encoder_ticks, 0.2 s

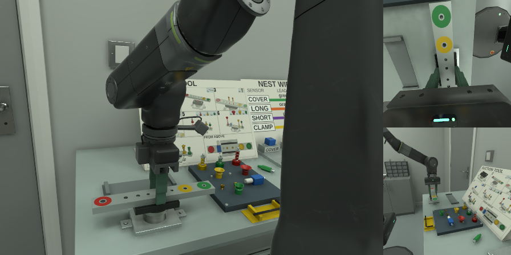R joints -17 24 95 0 61 -74, 482 62 68, 0 0 -100, -100 -2 0, 36. Torso joints 374. Base. Camera 18 194 364, 88 -38 -29, -37 -92 7
1853,2318,3126,2048,2747,1207,36,374,0,0,2048

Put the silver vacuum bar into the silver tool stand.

1852,2318,3127,2048,2746,1208,50,374,0,0,2048
